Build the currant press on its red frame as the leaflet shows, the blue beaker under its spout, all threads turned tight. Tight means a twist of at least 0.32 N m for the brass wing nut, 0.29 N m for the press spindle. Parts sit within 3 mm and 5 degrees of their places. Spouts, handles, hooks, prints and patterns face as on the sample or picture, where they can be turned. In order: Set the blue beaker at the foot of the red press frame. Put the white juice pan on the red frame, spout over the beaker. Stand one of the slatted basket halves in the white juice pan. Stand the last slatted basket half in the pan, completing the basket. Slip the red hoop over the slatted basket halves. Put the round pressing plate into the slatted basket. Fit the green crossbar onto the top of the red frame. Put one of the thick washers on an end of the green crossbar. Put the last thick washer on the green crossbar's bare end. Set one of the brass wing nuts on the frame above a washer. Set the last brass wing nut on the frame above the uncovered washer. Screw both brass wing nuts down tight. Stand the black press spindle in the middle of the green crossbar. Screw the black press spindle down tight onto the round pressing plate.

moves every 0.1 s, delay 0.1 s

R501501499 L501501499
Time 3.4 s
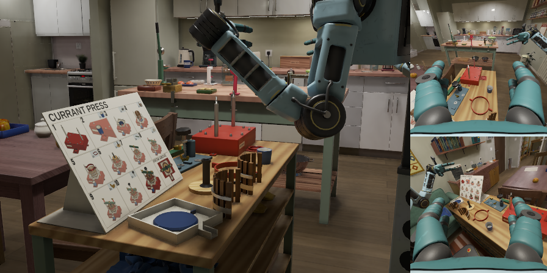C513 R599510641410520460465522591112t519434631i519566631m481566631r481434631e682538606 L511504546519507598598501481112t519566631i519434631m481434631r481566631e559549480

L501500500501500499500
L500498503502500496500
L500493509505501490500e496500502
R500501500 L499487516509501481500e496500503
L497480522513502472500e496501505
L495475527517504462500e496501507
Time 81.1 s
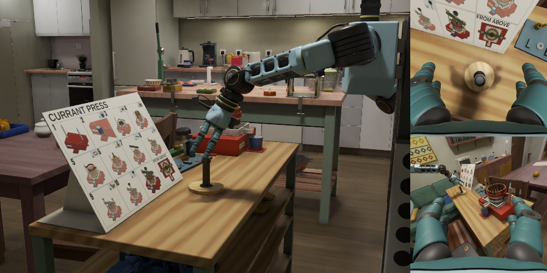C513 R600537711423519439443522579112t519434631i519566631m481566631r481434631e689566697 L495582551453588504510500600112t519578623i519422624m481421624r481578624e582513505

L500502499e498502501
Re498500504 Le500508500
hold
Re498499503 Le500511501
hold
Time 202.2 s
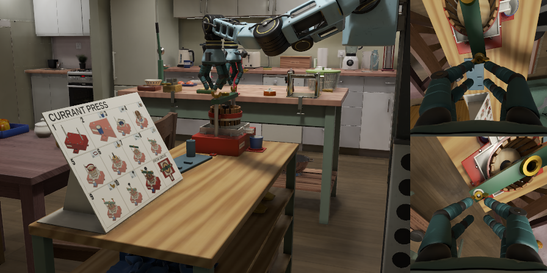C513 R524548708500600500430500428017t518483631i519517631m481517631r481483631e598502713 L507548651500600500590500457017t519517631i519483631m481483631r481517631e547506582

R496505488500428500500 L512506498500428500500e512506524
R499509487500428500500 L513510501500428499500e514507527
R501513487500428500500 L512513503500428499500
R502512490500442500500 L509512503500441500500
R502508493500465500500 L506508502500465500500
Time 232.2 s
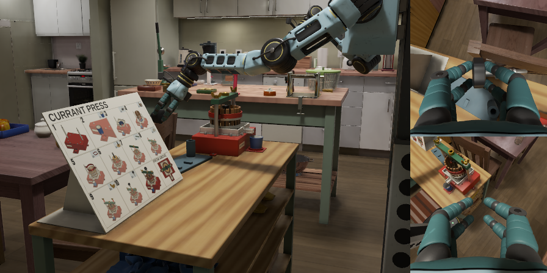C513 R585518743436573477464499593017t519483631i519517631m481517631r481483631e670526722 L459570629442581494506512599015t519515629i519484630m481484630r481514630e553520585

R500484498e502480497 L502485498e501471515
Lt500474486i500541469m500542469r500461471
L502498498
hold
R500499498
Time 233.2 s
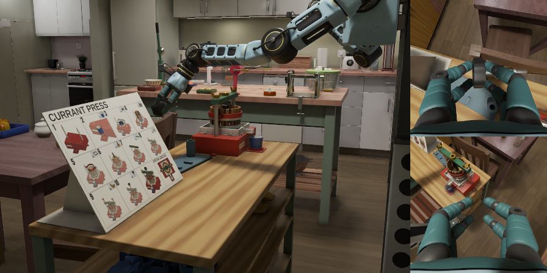C513 R585513743436573477464499593017t519483631i519517631m481517631r481483631e671519721 L460564630442581494507513599015t519515629i519484630m481484630r481514630e553513585

L527471524488512502500
L532468526485515504500
L533469526483517505500
L531473522482518507500
L528476519482518507500
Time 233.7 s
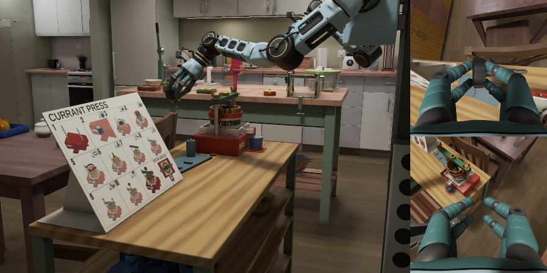C513 R585513743436573477464499593017t519483631i519517631m481517631r481483631e671519721 L472550641435576490525534591015t519515629i519484630m481484630r481514630e558518585

L526479517481518508500
L524480516481518509500
L523482514482518510500
L522484512483518511500
L522485512483518512500e500496508
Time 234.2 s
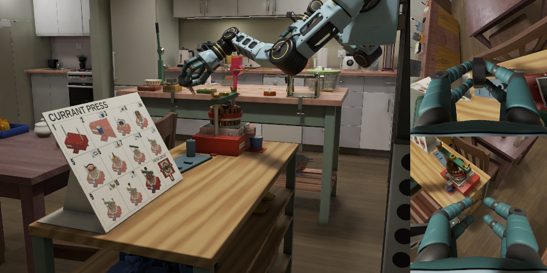C513 R585513743436573477464499593017t519483631i519517631m481517631r481483631e671519721 L483540650422562490541562567015t519515629i519484630m481484630r481514630e560521583

L522485512484518512500
L522485512484518513500
L522486513485518513500
L523486514486518514500
L524486515486518515500
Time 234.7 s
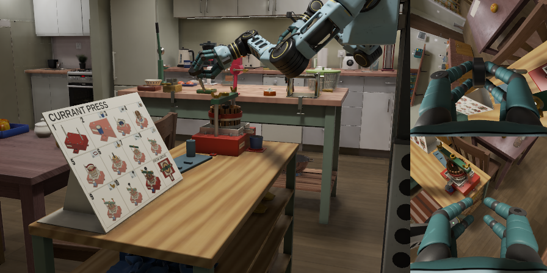C513 R585513743436573477464499593017t519483631i519517631m481517631r481483631e671519721 L493533657410544501541584537015t519515629i519484630m481484630r481514630e560522577

L525486516487518515500
L528487519488518516500
L532490522489518516500e499495518
L536495527490518516500e500496523
L538505529492517514500e504498528
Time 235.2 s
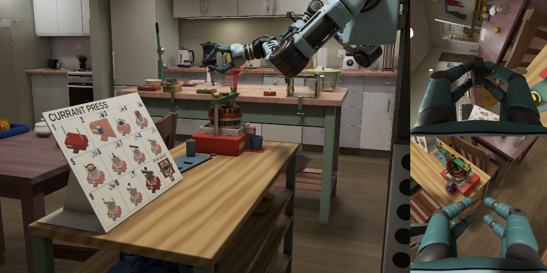C513 R585513743436573477464499593017t519483631i519517631m481517631r481483631e671519721 L505526667405522521525596509015t519515629i519484630m481484630r481514630e558522573

L537513528494515512500
L530517522496511509500
L521516515498507506500
L511511507499504503500
hold
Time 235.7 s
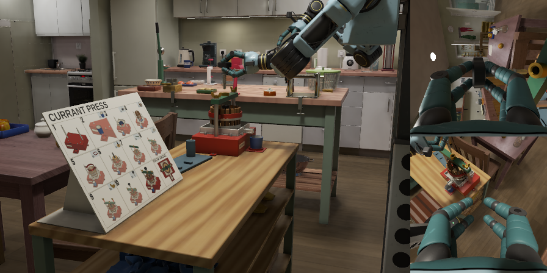C513 R585513743436573477464499593017t519483631i519517631m481517631r481483631e671519721 L519531678407509537509600498015t519515629i519484630m481484630r481514630e560523575

hold
L500501497500500500500
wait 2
L500502497
L500503496
L500505496
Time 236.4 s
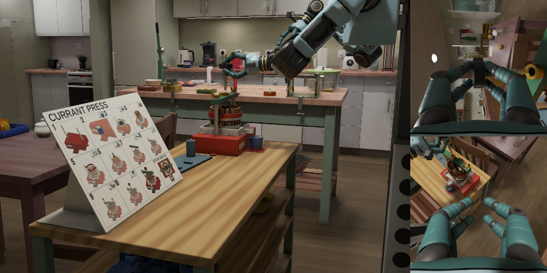C513 R585513743436573477464499593017t519483631i519517631m481517631r481483631e671519721 L520531679408509537509600498015t519515629i519484630m481484630r481514630e560523576

L500507497
L500508497
L500507497
L500506497
L500506497
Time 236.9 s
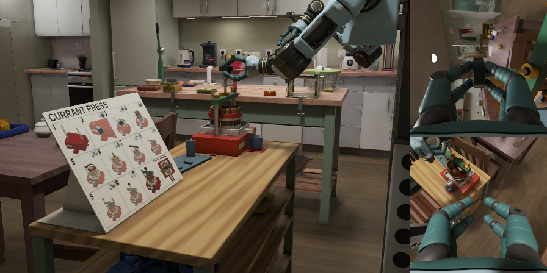C513 R585513743436573477464499593017t519483631i519517631m481517631r481483631e671519721 L520534678408509537509600498015t519515629i519484630m481484630r481514630e561524575

L500507498
L500508498t499475487i501542468m501542468r501461472
L501508497
L501508497
L500508497
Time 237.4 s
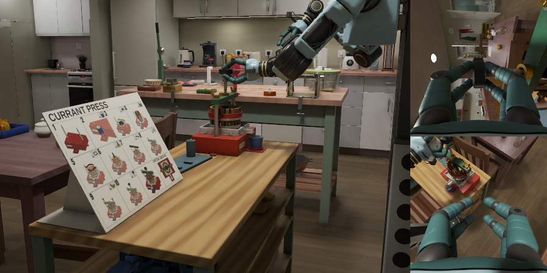C513 R585513743436573477464499593017t519483631i519517631m481517631r481483631e671519721 L520537678408509537509600498015t518515629i519484630m481484630r481514630e562525576

L500508497
L500508497
L500508497
R501500496500500500500 L501499497
hold
